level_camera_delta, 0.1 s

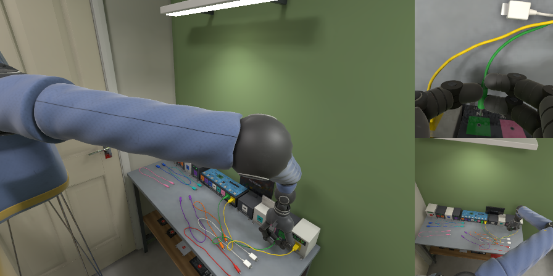R 301 773 624, 1 100 1, -70 0 71, 1, tips 0 -13 159, 15 10 160, -15 11 160. Base. Camera 814, 1 41 91, 100 -1 0

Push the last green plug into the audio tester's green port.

R501501501500500500499t500521485i500484489m500483490 B500500500
